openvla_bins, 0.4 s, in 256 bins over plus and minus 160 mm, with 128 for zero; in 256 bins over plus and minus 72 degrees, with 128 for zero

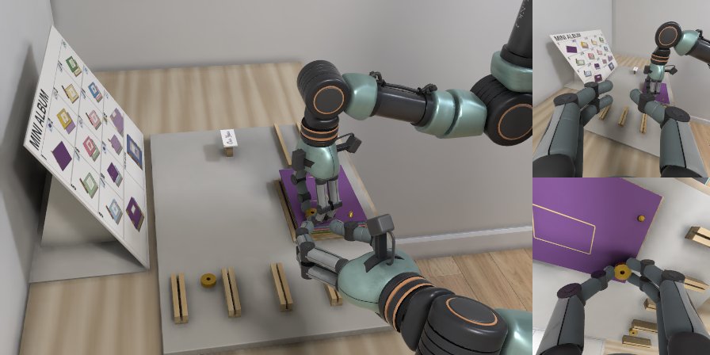R 79 57 1101, -3 82 58, 53 50 -68, 14, tips 0 -16 145, 12 15 146, -12 15 146. L 71 68 776, -46 -36 81, 89 -25 39, 23, tips 0 21 145, 12 -20 146, -12 -19 146. Base. Camera 1554, 3 -81 -59

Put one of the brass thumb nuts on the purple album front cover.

129 128 128 126 197 178 1 128 128 128 128 128 128 128 128 128 128 128 128 128 128 128 47 128 128 128 128 128 128 128 128 128 128 128 128
